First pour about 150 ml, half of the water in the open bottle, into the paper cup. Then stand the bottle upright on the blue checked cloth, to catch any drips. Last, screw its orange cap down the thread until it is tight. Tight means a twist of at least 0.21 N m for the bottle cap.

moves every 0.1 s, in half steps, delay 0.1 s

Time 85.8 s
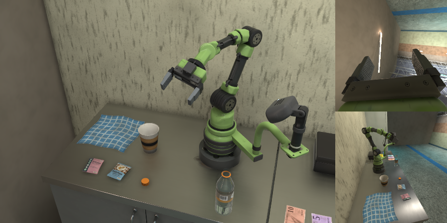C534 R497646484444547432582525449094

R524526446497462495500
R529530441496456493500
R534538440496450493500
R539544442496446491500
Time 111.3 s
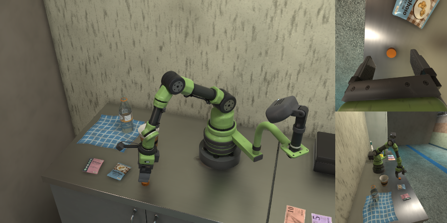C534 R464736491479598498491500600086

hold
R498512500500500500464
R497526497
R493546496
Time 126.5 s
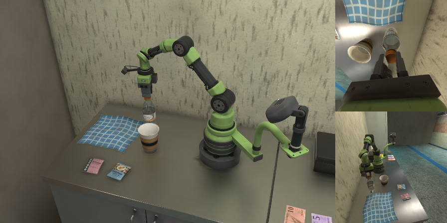C534 R467701578500600500518500598022

R502516499
hold
hold
hold
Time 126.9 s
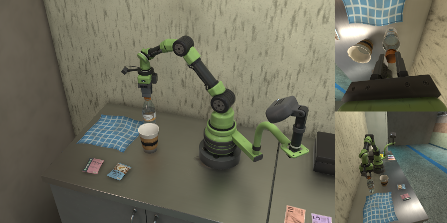C534 R467701578499600501518500598022

R502520499500504498500
R502524499499508498500
R502526499498520500500
R502528499498536500500
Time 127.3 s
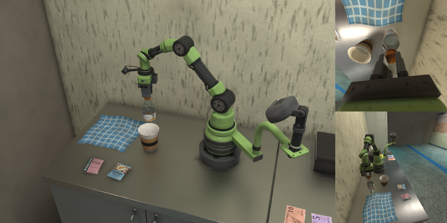C534 R467701578499600501520499598022

R502528499499554498500
R502528499499570498500
R502528499499578498500
R502528499498580500500
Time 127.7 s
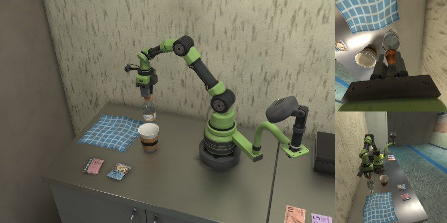C534 R467701578499600501551499586022

R502528499498580500500
R500500500500494500500
hold
hold
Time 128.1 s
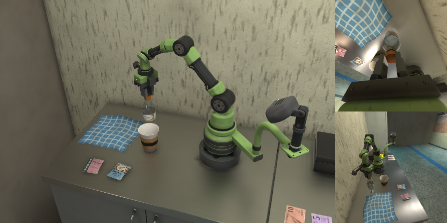C534 R467701578499600501570500571022

hold
hold
R500502500498500500500
R500500500
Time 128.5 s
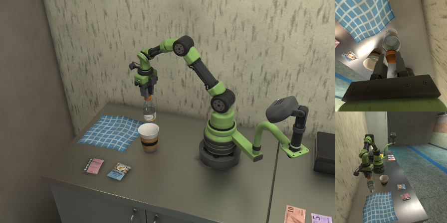C534 R467701578499600501564500577022

R500498500499500498500
R500496500
hold
R500496500
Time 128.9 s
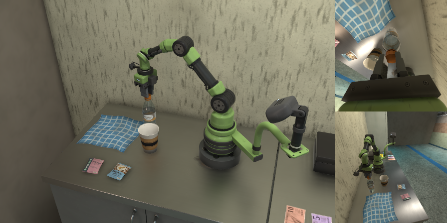C534 R467701578500600500564500577022

hold
hold
hold
hold
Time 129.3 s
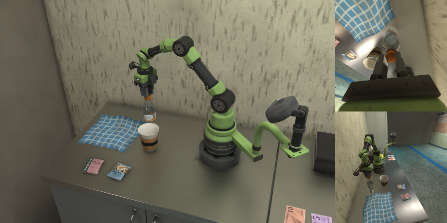C534 R467700578500600500564500577022

R500502500
R500506500
R500510500
R500512500
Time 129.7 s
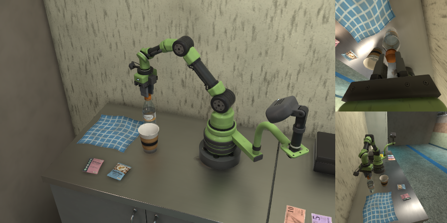C534 R467701578500600500564500577022

R500512500
R500516500
R502518500
R502520499
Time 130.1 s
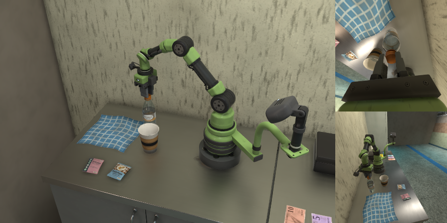C534 R467701578500600501564500577022

hold
hold
hold
R500520500498504500500
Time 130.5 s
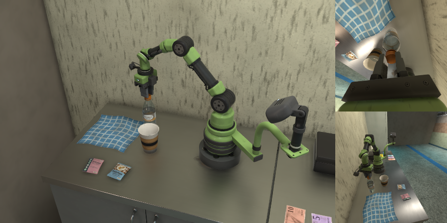C534 R467701578500600501564500577022

R500522500498508500500
R500522500498522500500
R502524499498536500500
R502524499500554500500
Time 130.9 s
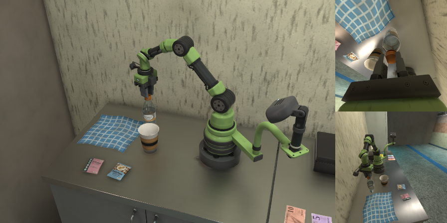C534 R467701578500600500569500572022

R500524498500568500500
R500524498499576498500
R500524498498580500500
R500524498498580500500
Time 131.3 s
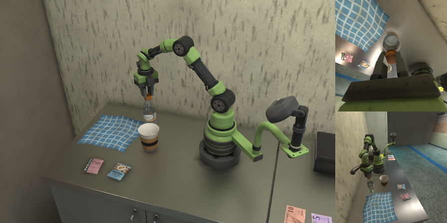C534 R467701578500600501589500545022

R500524498498580500500
R500524498498580500500
R500524498498580500500
R500524498498582500500
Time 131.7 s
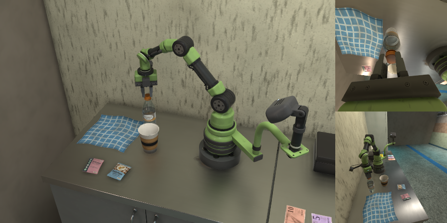C534 R467701578500600501600500494022

R500524498498582500500
R500524498498582500500
R500524498500580500500
R500524498500580500500
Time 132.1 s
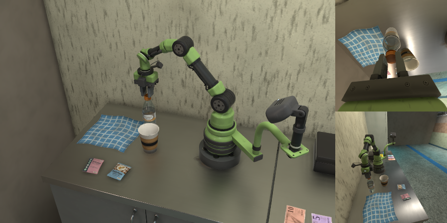C534 R467701578500600500585500448022

R499524498500580500500
R499524498500580500500
R500524500500582500500
R502524500500582500500
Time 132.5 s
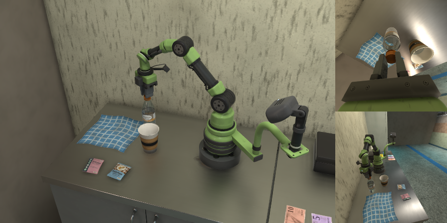C534 R467701578500600500552500415022

R502524500500582500500
R502524500498582500500
R502522500499580498500
R502522500499568498500
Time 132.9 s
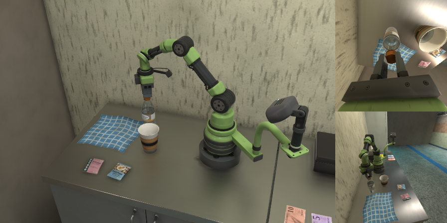C534 R467701578499600500513500401022

R502522499500552498500
R502522499500532498500
hold
hold
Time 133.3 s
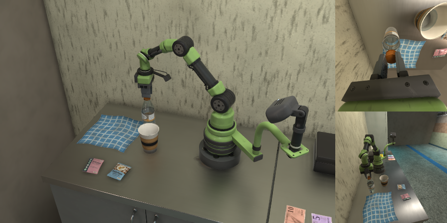C534 R467701578499600500479500402022

hold
hold
R502524499500504498500
R502526499500506498500
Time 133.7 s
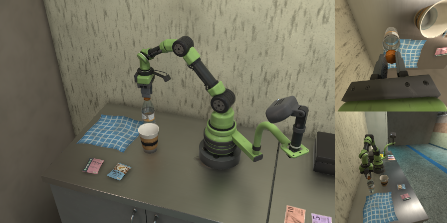C534 R467701578499600500478500403022

R502528499499514498500
R502528500499524498500
R502528500499534498500
R502528500500542498500
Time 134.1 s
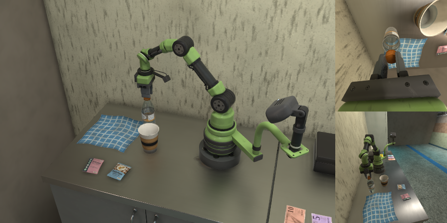C534 R467701578499600500469500405022

R502528499500546498500
R504528499499548498500
R504528499499542498500
R502528499499532498500
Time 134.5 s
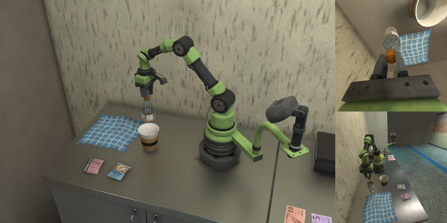C534 R467701578499600500446500416022

R502528499499520498500
hold
hold
hold
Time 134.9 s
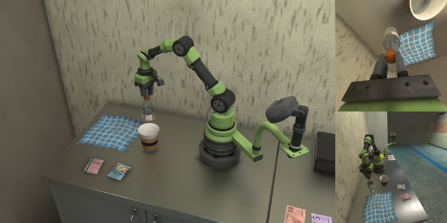C534 R467701578499600500437500422022

R502518500
R500510500
R500502500
R500496500
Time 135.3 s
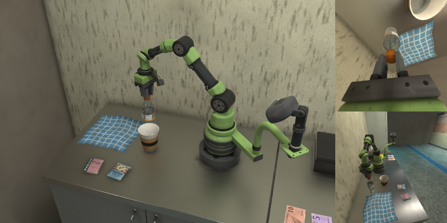C534 R467701578500600500437500423022

hold
R500496500
hold
hold
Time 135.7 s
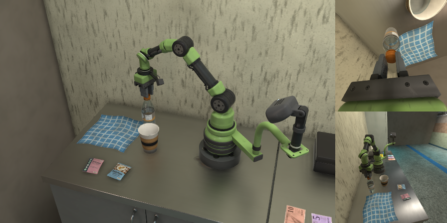C534 R467701578500600500436500423022

hold
R500498502500500500524
hold
R500498500
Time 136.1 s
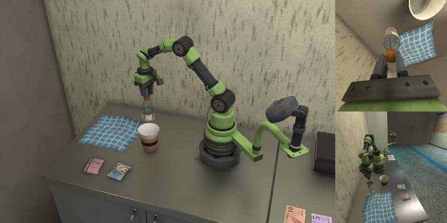C534 R466701578500600500436500423022

hold
R500500500500492500500
R500500500499476498500
R500502500497452495500
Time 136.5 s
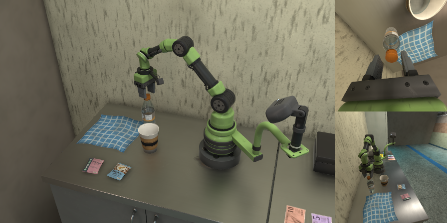C534 R467700578500600500437500422046

R500504500496426491500
R504506501497406489500
R510508501497396487500
R514510503500392485500
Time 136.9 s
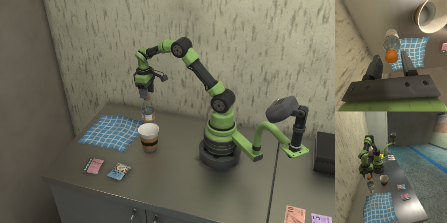C534 R467701578505600499471500404046

R513510507501390486500
R510510511504388484500
R503508511506388485500
R499506510507398487500
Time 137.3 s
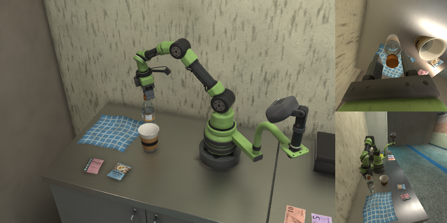C534 R469703579513599507544501410046

R498502508506416491500
R499500506505442495500
hold
R500500502
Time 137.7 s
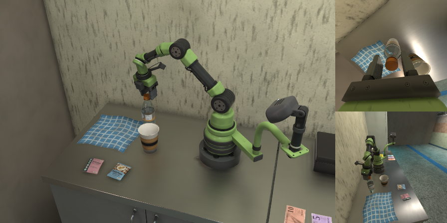C534 R469703581512598517580500440046

hold
hold
R500500500500500500460
R500500500500500500460
